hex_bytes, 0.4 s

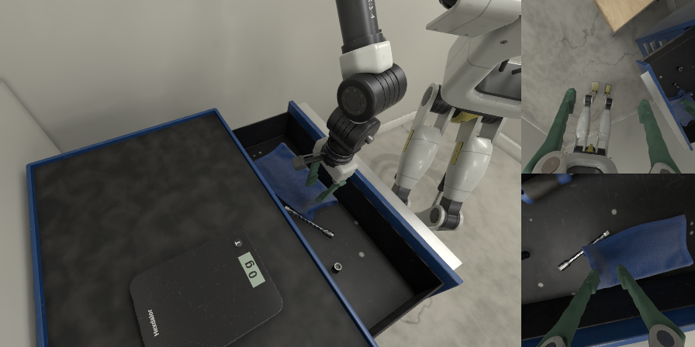R 186 592 400, -4 100 7, -48 -8 87, 35. L 583 337 169, 2 100 8, -96 0 27, 124. Camera 668, 5 80 60, 100 -6 0

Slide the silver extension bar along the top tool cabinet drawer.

6E18504C98C17937F1D0D800800800800800800000
